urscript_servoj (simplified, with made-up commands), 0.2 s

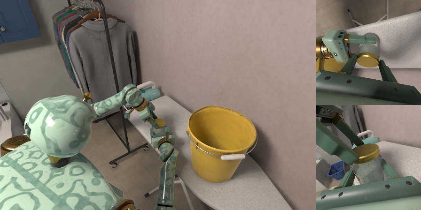R joints 32 -1 -22 102 -157 50 -39, 622 22 877, 71 68 -17, 70 -72 0, 71. L joints 83 20 -54 92 -150 106 155, 612 34 936, 31 -39 -87, 78 63 0, 63. Torso joints 210. Camera 1 -381 1576, 68 44 -59, 52 -85 -3
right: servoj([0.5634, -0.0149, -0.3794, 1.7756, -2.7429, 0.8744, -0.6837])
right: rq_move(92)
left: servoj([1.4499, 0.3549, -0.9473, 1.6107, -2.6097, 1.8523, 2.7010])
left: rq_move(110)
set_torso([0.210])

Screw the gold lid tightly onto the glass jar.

right: servoj([0.5630, -0.0148, -0.3795, 1.7745, -2.7408, 0.8745, -0.6840])
right: rq_move(114)
left: servoj([1.4495, 0.3542, -0.9507, 1.6104, -2.6145, 1.8502, 2.7014])
left: rq_move(132)
